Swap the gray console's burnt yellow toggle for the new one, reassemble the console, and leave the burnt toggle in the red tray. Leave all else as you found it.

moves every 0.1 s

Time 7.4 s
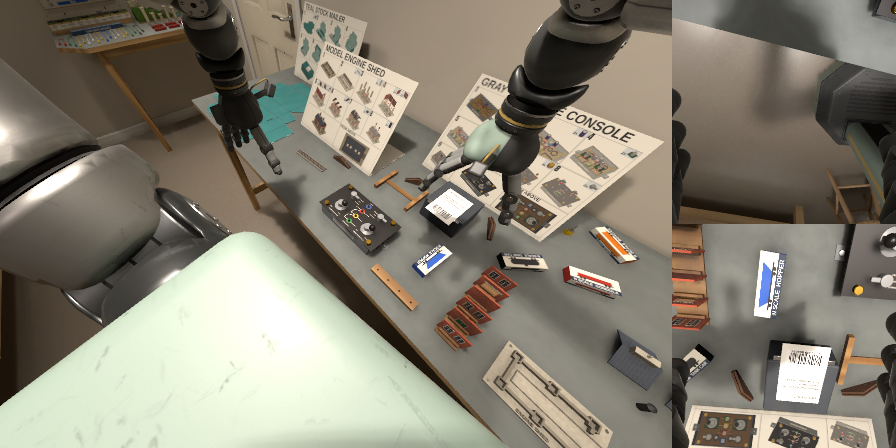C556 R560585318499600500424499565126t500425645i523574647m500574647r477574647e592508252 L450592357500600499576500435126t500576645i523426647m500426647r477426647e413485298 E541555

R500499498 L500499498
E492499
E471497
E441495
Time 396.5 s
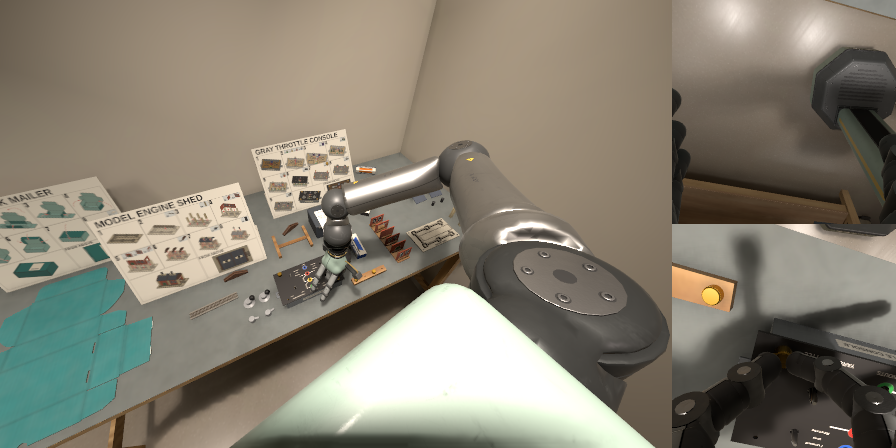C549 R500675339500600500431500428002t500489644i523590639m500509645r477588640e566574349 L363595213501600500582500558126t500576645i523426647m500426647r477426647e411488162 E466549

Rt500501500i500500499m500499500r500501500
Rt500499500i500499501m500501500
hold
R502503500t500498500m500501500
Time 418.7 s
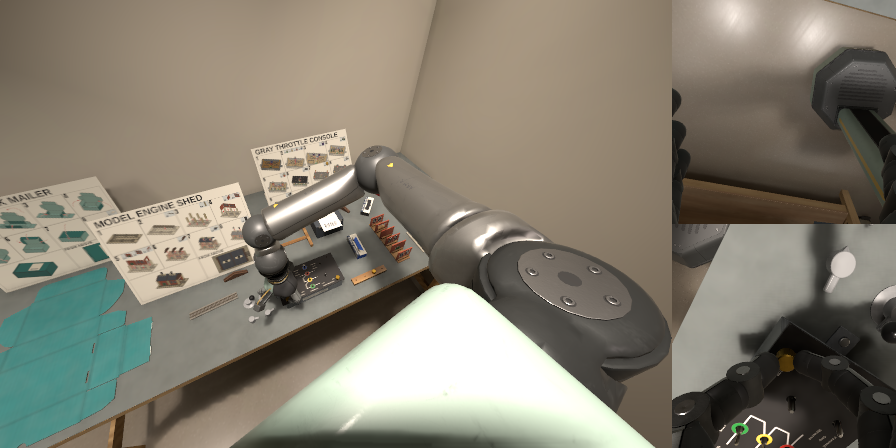C549 R461675320500600500408500539009t500487644i523589640m500514646r477587641e522576347 L363595213501600500582500558126t500576645i523426647m500426647r477426647e411488162 E466549

R501500500500453500500e495488501
R501499500500443500500t500499500m500501500
R501499502500442499500t500499500
R501500501500442499500t500499500m500501500e493486500
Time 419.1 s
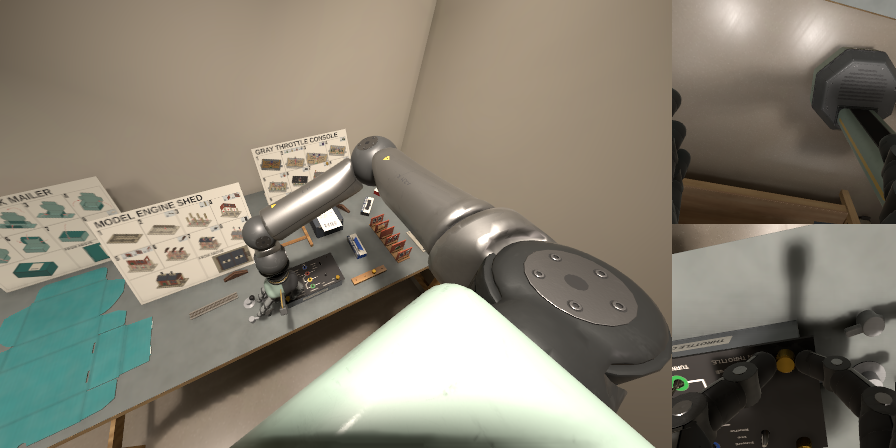C549 R461675320500600500406500467012t500486645i523589640m500515646r477585642e519571348 L363595213501600500582500558126t500576645i523426647m500426647r477426647e411488162 E466549

R500499501499441500500t500499500
R501499501499441500500
R501499500500442499500t500499499e492484499
R501499500500441499500m500499500
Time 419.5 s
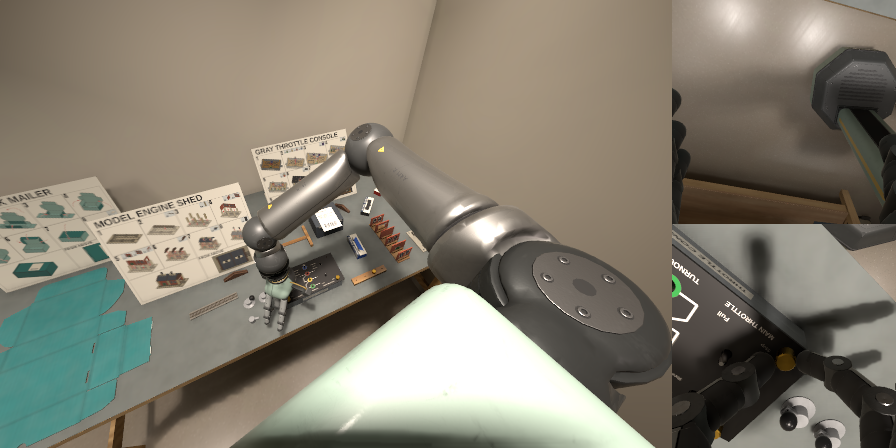C549 R461675320500600500477500403014t500484644i523589640m500516646r477585642e516564347 L363595213501600500582500558126t500576645i523426647m500426647r477426647e411488162 E466549

R501499500500442500500t500498500i500505496m500499500r500507496
R501499500500442500500i500506496m500501500r500512492e491485497
R501499500500442499500m500501500r500511492
R500499500500442499500
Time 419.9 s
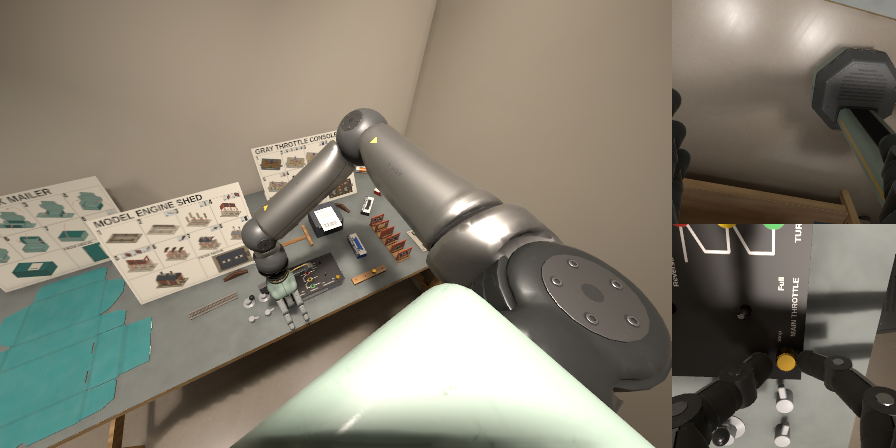C549 R461675320500600500552500415016t500483644i523592638m500516646r477594636e512557346 L363595213501600500582500558126t500576645i523426647m500426647r477426647e412488162 E466549

R501499500500442500500t500501500i500511491m500498500r500508493e488484494
R501499500500441500500t500504500m500495500e494491497
R501499500500447499500
R502500500500467500500m500501500e500502500
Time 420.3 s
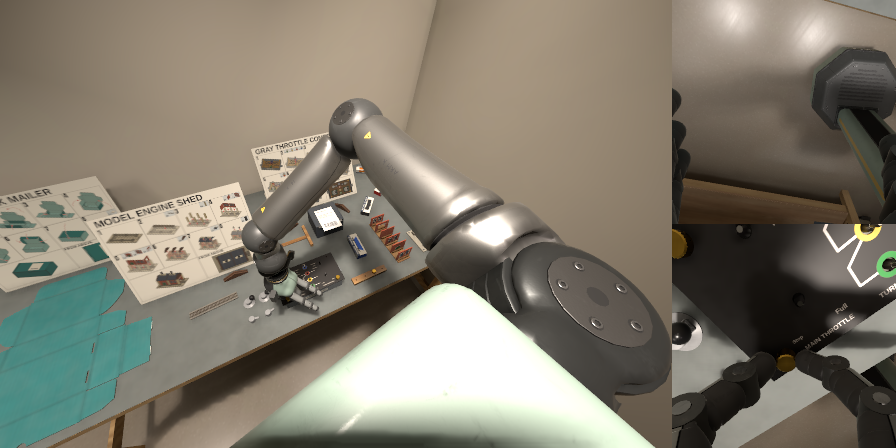C549 R461675320500600500600500490012t500486644i523602630m500515647r477599632e509553345 L363595213501600500582500558126t500576645i523426647m500426647r477426647e412488162 E466549

R501499500500492500500t500504500m500501499e507509504
R501499499499523500500t500504500
R502500499500547501500t500501499m500493498
R502500500501557501500t500504498i500497502m500488497r500500499
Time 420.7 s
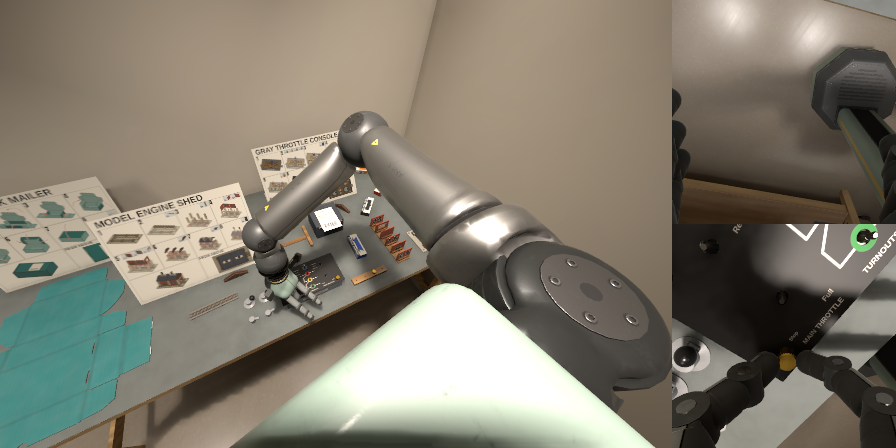C549 R461675320500600500586500449010t500487645i523603629m500515646r477600632e513559346 L363595213501600500582500558126t500576645i523426647m500426647r477426647e412488162 E466549

R502500500500558501500t500506497i500493506m500485495r500497503
R502500500500558501500t500507497r500494505
R502500500500558500500i500494505r500494504
R502500500500558500500t500507497i500494505r500494504e504513500
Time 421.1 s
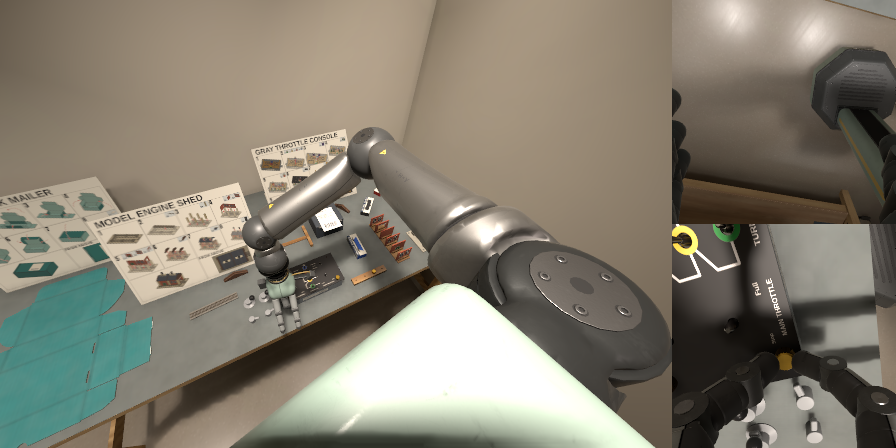C549 R461675320500600500525500403008t500488644i523596635m500513646r477594636e517567348 L363595213501600500582500558126t500576645i523426647m500426647r477426647e411488162 E466549

R502500499500557501500i500494505
R502500499501559501500i500494504r500493504e503508500
R502500499500558501500
R501500499500558501500r500493504
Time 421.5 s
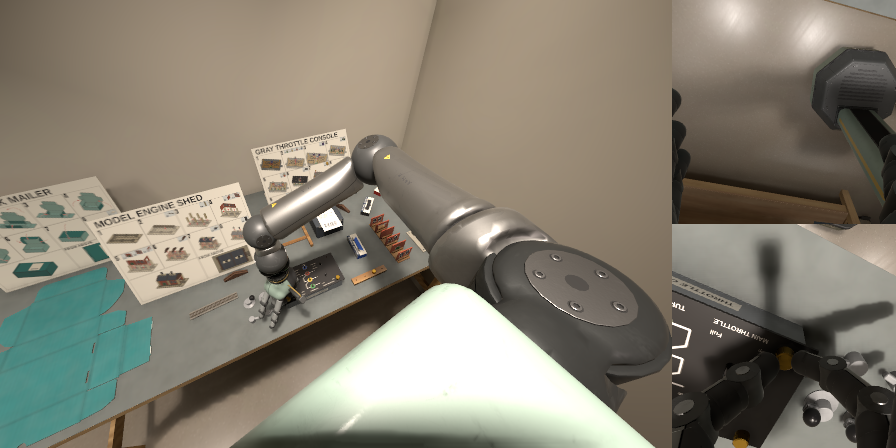C549 R461675320500600500433500426008t500488644i523586642m500513646r477586641e520570348 L363595213501600500582500558126t500576645i523426647m500426647r477426647e412488162 E466549

R502500499500558500500t500505498i500502498m500493497r500495503e503512499
R502500498500559500500t500503499i500506496m500494498r500498501
R501501498500558501500t500504499i500508495r500502499e499503499
R501500498500558501500i500509494r500504498e500499500
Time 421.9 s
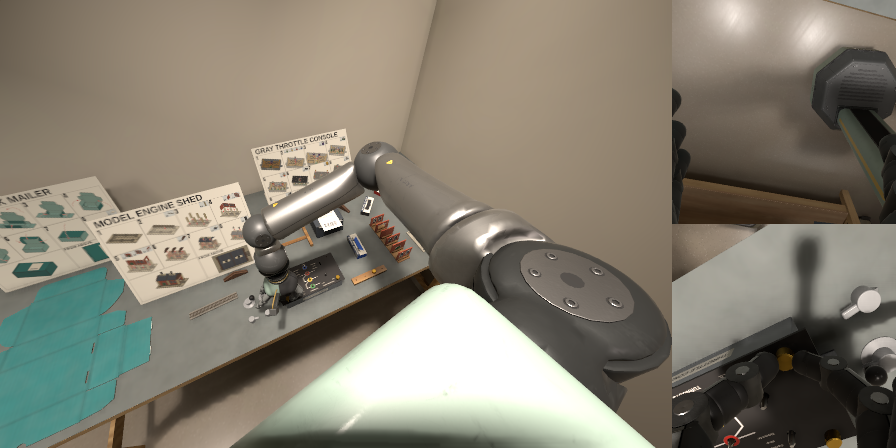C549 R461675320500600500400500495008t500487644i523587641m500513646r477583643e521574348 L363595213501600500582500558126t500576645i523426647m500426647r477426647e412488162 E466549

R501500498500553501500t500503499i500505497m500495499r500503498
R501500499500534500500t500501499i500498501m500498499r500499500
R501500499500508500500t500499500i500494504m500500499r500497502
R501500499500477500500m500500499
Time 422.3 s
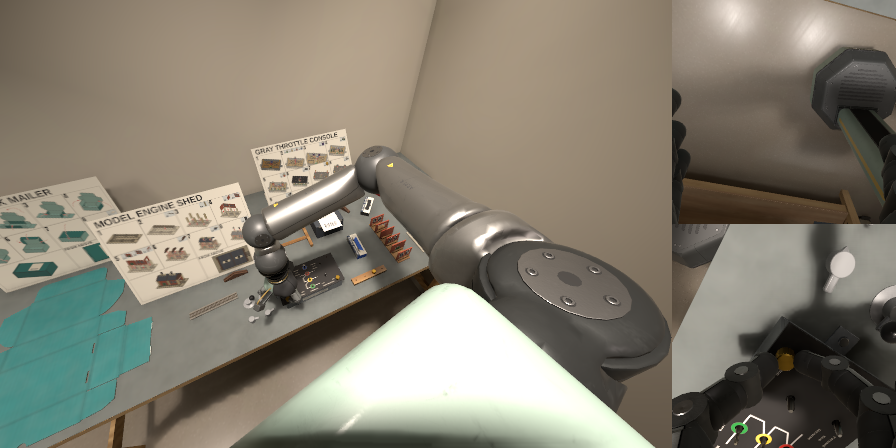C549 R461675320500600500408500539010t500487644i523588641m500514646r477584642e522576347 L363595213501600500582500558126t500576645i523426647m500426647r477426647e411488162 E466549

R501500499500453500500t500499500i500496503m500501500e495489501
R501500500500443500500t500498500i500499501m500501500
R501499501500441500500t500497500i500501500m500502500r500500499
R501499501500441499500r500501499e493486500
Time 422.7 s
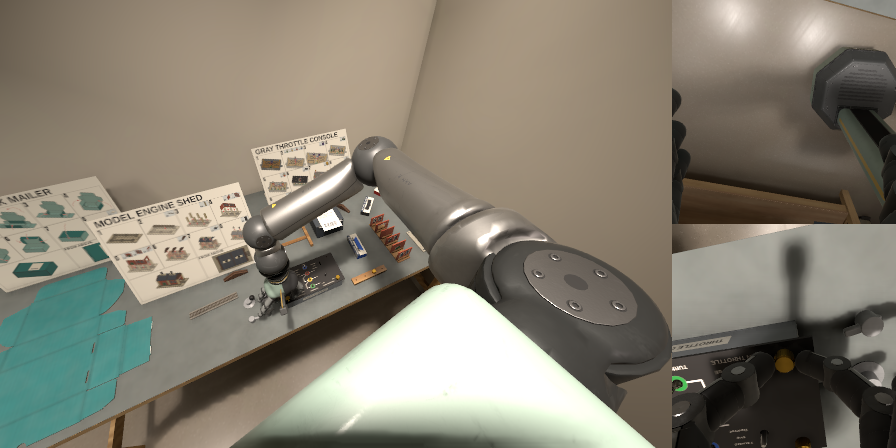C549 R461675320500600500410500456014t500484645i523587642m500516646r477583643e520571348 L363595213501600500582500558126t500576645i523426647m500426647r477426647e412488162 E466549

R501499501500442499500m500501500
R501499501500442499500t500499500i500506496r500507496e491484499
R501500500499441500500t500499500i500510493r500513492
R501499500499441500500t500499500i500507495r500513491
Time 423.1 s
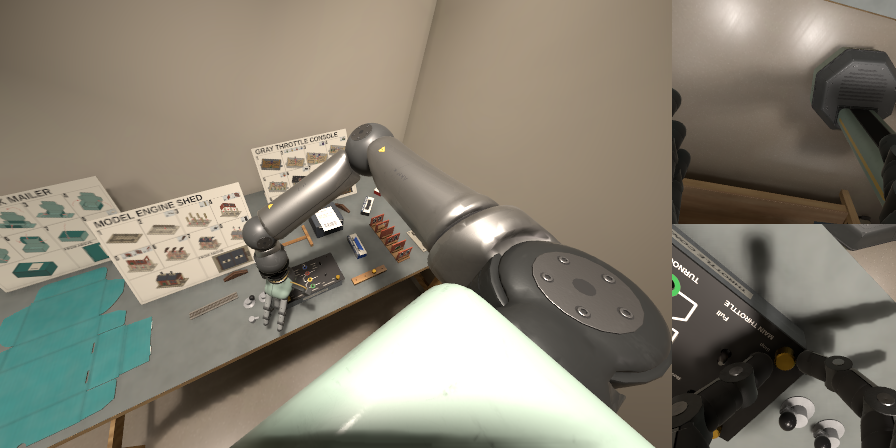C549 R461675320500600500477500403016t500483644i523592638m500516646r477592638e517565348 L363595213501600500582500558126t500576645i523426647m500426647r477426647e412488162 E466549

R501499500500442499500i500510492r500511492e490486497
R501499500500442500500t500499500i500508493
R500499501500441500500e489483496
R501500500500441499500i500505496r500504497
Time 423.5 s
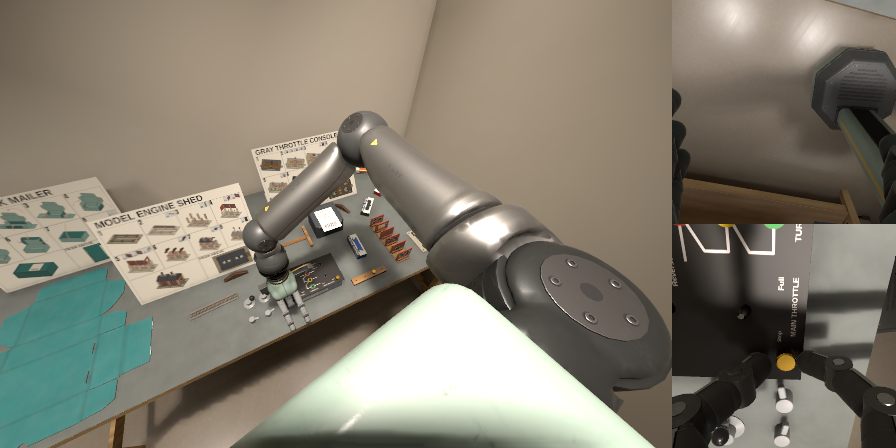C549 R461676320500600500562500421017t500482645i523600631m500516646r477599633e513558346 L363596213501600500582500558126t500576645i523426647m500426647r477426647e411488162 E466549

R501499500500443499500t500501500r500504496
R501499499500443500500t500504500m500496500e494493497
R501499500500446500500e498496499
R502499500500465500500t500504500m500499500
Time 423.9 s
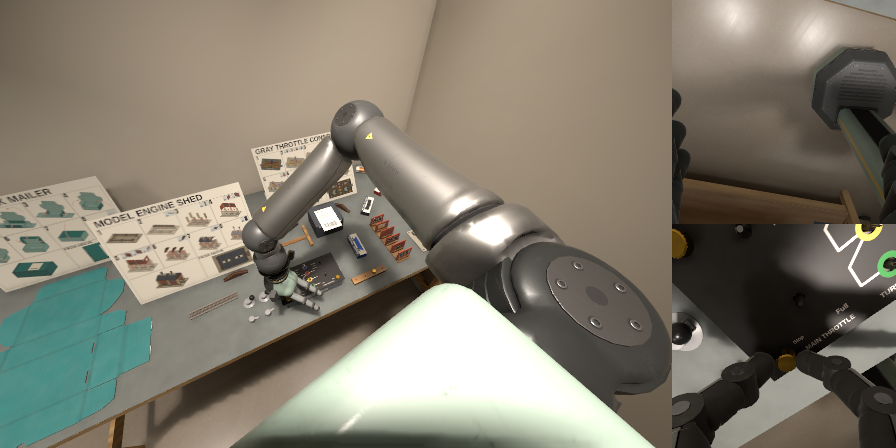C549 R461675320500600500599500484014t500484645i523603629m500516647r477602630e510554345 L363595213501600500582500558126t500576645i523426647m500426647r477426647e412488162 E466549

R501499500500492500500t500504500m500501500e504508502
R501500499500523500500t500504500
R502500499500547501500t500504500
R502500500500557501500t500501500m500496499
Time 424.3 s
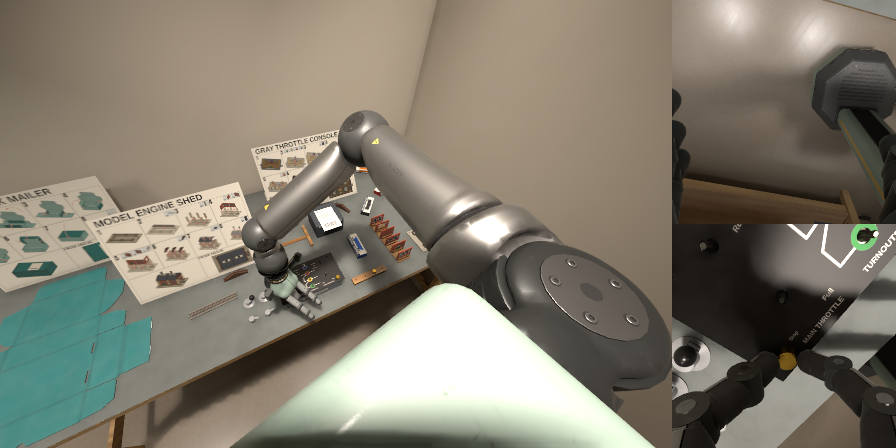C549 R461675320500600500586500449011t500488645i523603629m500517647r477602629e513558346 L363595213501600500582500558126t500576645i523426647m500426647r477426647e412488162 E466549

R503500500500558501500t500503498i500498501m500491497r500497503
R503500500500559500500t500506497i500495505m500487495r500494505
R502500499500558500500t500508496i500494505r500494505
R502500499500558501500i500494505m500489496r500494505e505513500
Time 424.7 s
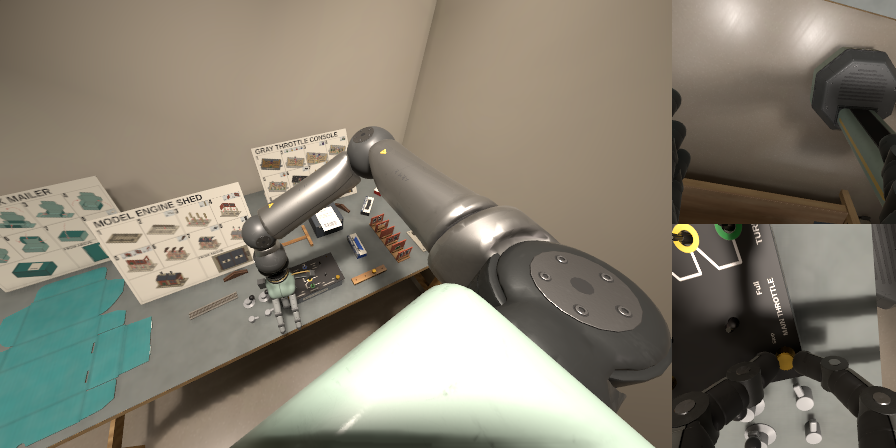C549 R461675320500600500515500401008t500488644i523598633m500513646r477597633e517566348 L363595213501600500582500558126t500576645i523426647m500426647r477426647e412488162 E466549

R502500499500559501500i500494505r500494505
R502500499500558500500t500508497i500494505r500493505e503508500
R502500498500558500500i500493505r500493505
R502499498501557501500i500495503r500493504e503511499
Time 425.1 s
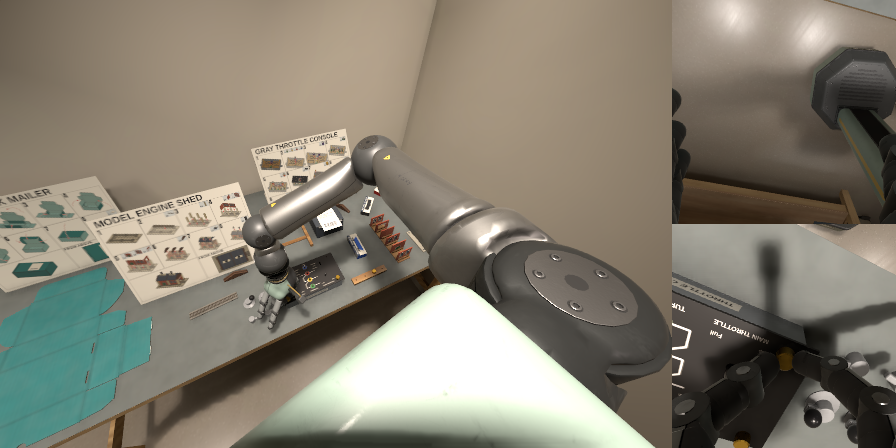C549 R461675320500600500433500426008t500488644i523591639m500513646r477590639e520571348 L363595213501600500582500558126t500576645i523426647m500426647r477426647e412488162 E466549

R502500498501558501500i500497502r500493504
R502500498500558501500i500497502r500494504e503510499
R501500498500558501500i500495503r500493504e500501500
R501500498500558501500i500497502
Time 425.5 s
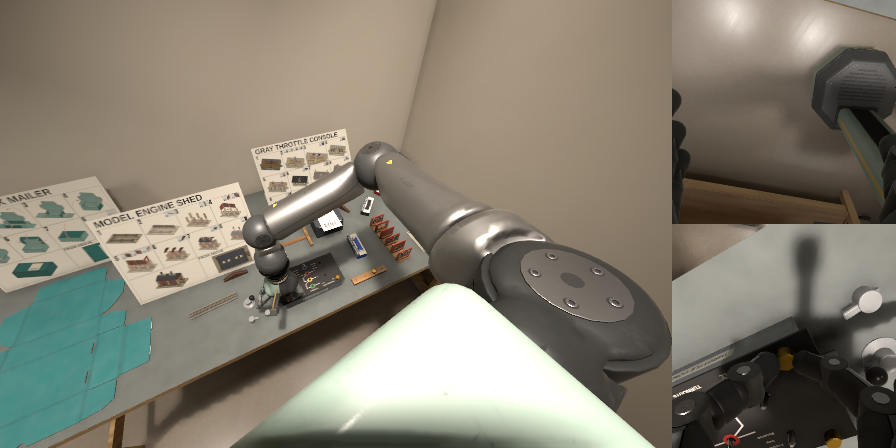C549 R461675320500600500400500505008t500488644i523586642m500513646r477583643e521574348 L363595213501600500582500558126t500576645i523426647m500426647r477426647e412488162 E466549

R501500498500554501500r500498501e500504499
R501500498500534501500i500499500r500499500
R501500498500512500500i500500499r500499500
R501500499
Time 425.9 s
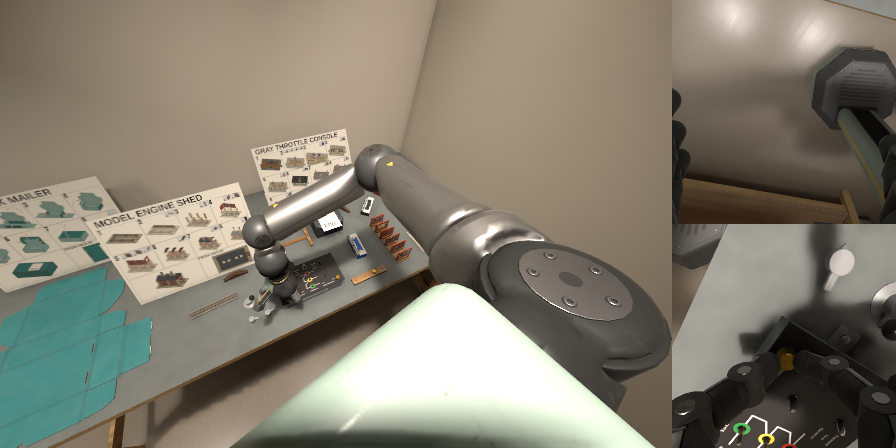C549 R461675320500600500411500545008t500488644i523584642m500514646r477580644e521575347 L363595213501600500582500558126t500576645i523426647m500426647r477426647e412488162 E466549

Ri500497501r500498501
Rt500506498i500496502m500492497
Rt500502499i500499501m500497499r500499500
R501500498500496500500t500499500i500502499m500501500r500501500
R501500499500476500500e497491501
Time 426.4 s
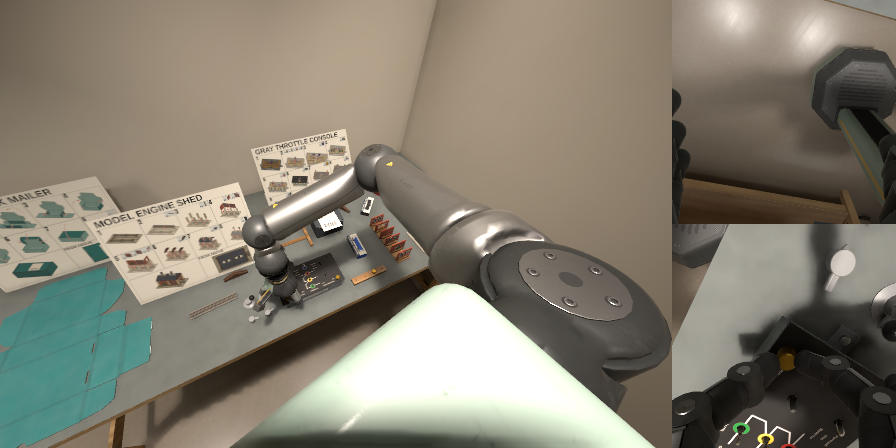C549 R461675320500600500410500543009t500488644i523583643m500515646r477579645e521575347 L363595213501600500582500558126t500576645i523426647m500426647r477426647e411488162 E466549

R501500500499453500500t500499500
R501499501499443500500t500499500m500500499
R501499501500442500500t500498500m500501500e493486500
R501499501500441500500
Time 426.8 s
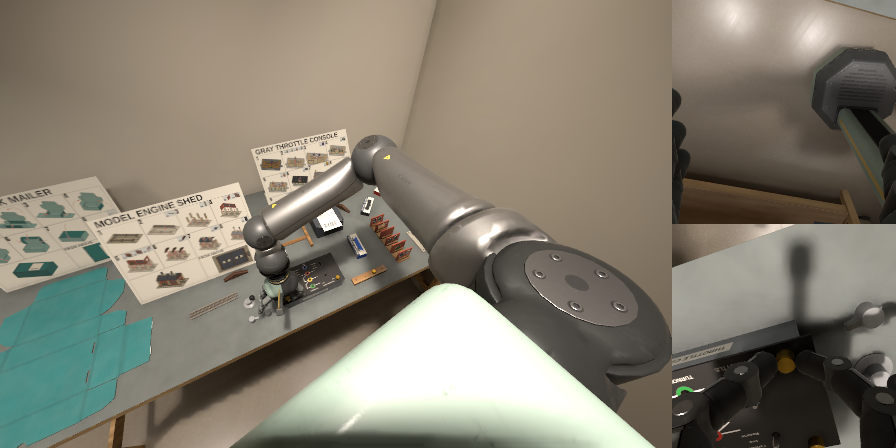C549 R461675320500600500406500467012t500486645i523585642m500516646r477580645e519569348 L363595213501600500582500558126t500576645i523426647m500426647r477426647e411488162 E466549

R501499501500441499500
R501499501500442499500t500499499m500499500e490485498
R500499501500441500500
R501499500500441500500t500498500i500504498m500499500r500505497
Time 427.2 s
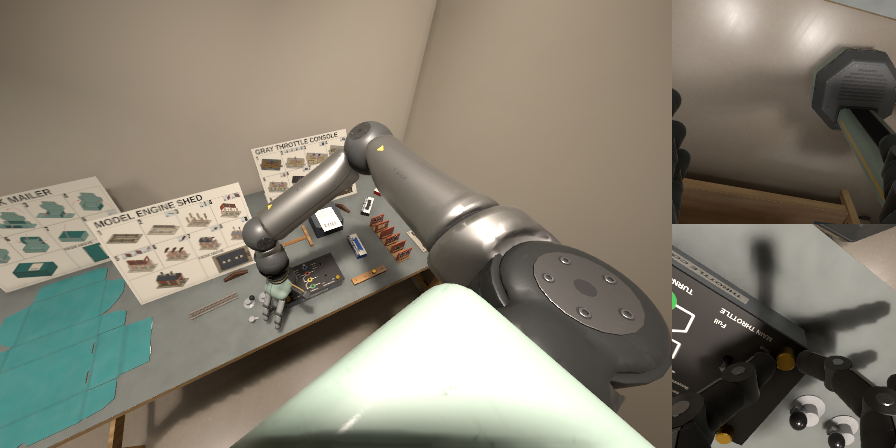C549 R461675320500600500467500406014t500485644i523585642m500516646r477580645e516563347 L363595213501600500582500558126t500576645i523426647m500426647r477426647e412488162 E466549

R501499500500442499500i500510493m500501500r500513492
R501499501500442499500t500498501i500512492r500516490e488483496
R501500500500443499500i500511493r500512492
R500499500500442500500i500507495r500509493
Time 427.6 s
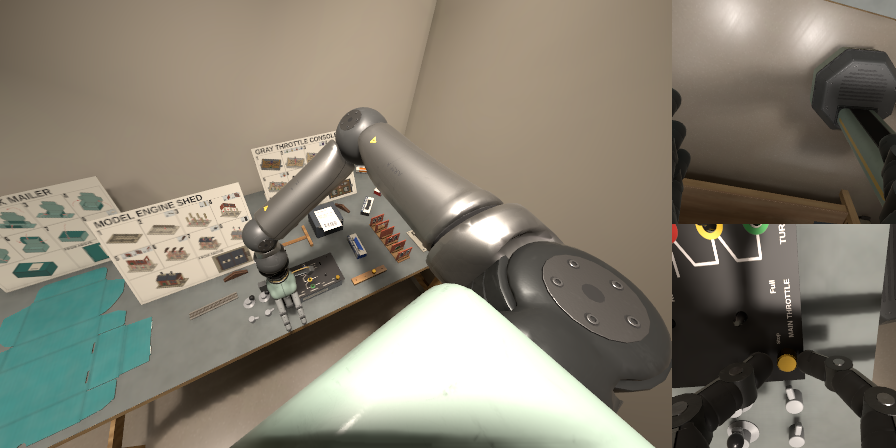C549 R461675320500600500542500409016t500483644i523594636m500517646r477593637e511556346 L363595213501600500582500558126t500576645i523426647m500426647r477426647e412488162 E466549

R501499500499441499500t500501500i500506495m500499500r500508493
R501499500500442499500t500505500m500496500e496497498
R501499499500445500500e500501500
R502499499500465500500m500501500
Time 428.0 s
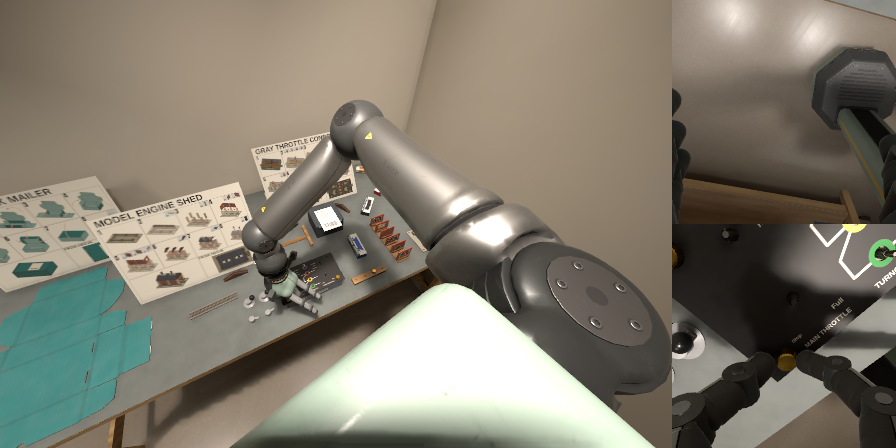C549 R461675320500600500599500484012t500486645i523600632m500515647r477602630e510553345 L363595213501600500582500558126t500576645i523426647m500426647r477426647e412488162 E466549

R501500500500492500500t500505500m500501500e505508503
R501500499500523500500t500501500m500498500
R502500499500547501500t500503499i500501499m500492498r500499501
R503500500500557501500t500506497i500498501m500487496r500495505
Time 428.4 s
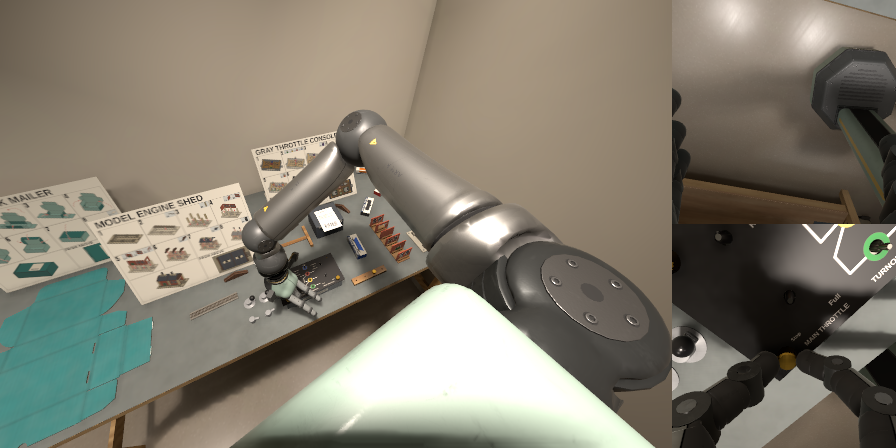C549 R461676320500600500595500469011t500488645i523600631m500516647r477602629e513559346 L363596213501600500582499558126t500576645i523426647m500426647r477426647e411488162 E466549

R502500500500558501500t500508496i500495504m500487495r500494505
R502500500500558501500i500493505r500494505
R502500500500559500500t500508496i500495504m500487495r500494505
R502500499500558500500t500508497i500497502r500494505e504514500
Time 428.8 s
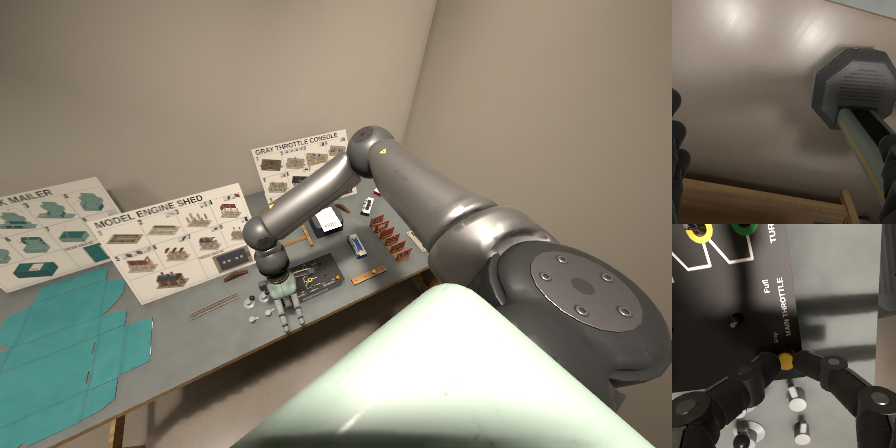C549 R461676320500600500536500407007t500488644i523591638m500513646r477596634e518567348 L363596213501600500582500558126t500576645i523426647m500426647r477426647e411488162 E466549

R502500499500558501500t500506498m500491497r500493505
R502500499500558501500t500504499i500502498m500493498r500497502e503508500
R502500498500558501500i500502499r500501499
R502500498500559500500t500505498i500500499m500492497r500501499e502510499
